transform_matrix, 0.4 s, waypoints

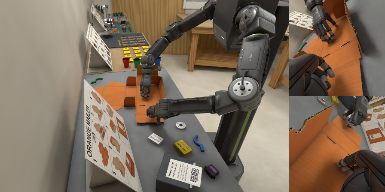R 484 5 814, 1 0 -100, 9 100 1, 81, tips 13 -10 103, 18 89 104, 3 88 105, -11 90 102, -24 88 86. L 448 245 814, 5 -11 -99, -39 91 -12, 31, tips 12 -9 91, 13 -68 92, 5 -37 62, -8 -34 56, -18 -33 50. Base. Camera 497 975 1463, 1 -82 -57, -100 -1 -1
right matrix: -0.996 0.089 0.015 0.484 0.089 0.996 0.004 0.005 -0.014 0.005 -1.000 0.814; gripper: 0.081; thumb: 0.013 -0.010 0.103; index: 0.018 0.089 0.104; middle: 0.003 0.088 0.105; ring: -0.011 0.090 0.102; little: -0.024 0.088 0.086
left matrix: -0.918 -0.392 0.053 0.448 -0.396 0.912 -0.107 0.245 -0.006 -0.119 -0.993 0.814; gripper: 0.031; thumb: 0.012 -0.009 0.091; index: 0.013 -0.068 0.092; middle: 0.005 -0.037 0.062; ring: -0.008 -0.034 0.056; little: -0.018 -0.033 0.050
base: 0.000 0.000 0.000

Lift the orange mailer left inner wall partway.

right matrix: -0.997 0.082 -0.002 0.483 0.082 0.996 -0.041 0.005 -0.001 -0.041 -0.999 0.802; thumb: 0.013 -0.011 0.103; middle: 0.003 0.099 0.105; ring: -0.010 0.090 0.102; little: -0.023 0.088 0.086
left matrix: -0.918 -0.393 0.051 0.450 -0.397 0.911 -0.113 0.229 -0.002 -0.124 -0.992 0.850; gripper: 0.025; thumb: 0.014 -0.014 0.089; middle: 0.006 -0.037 0.062
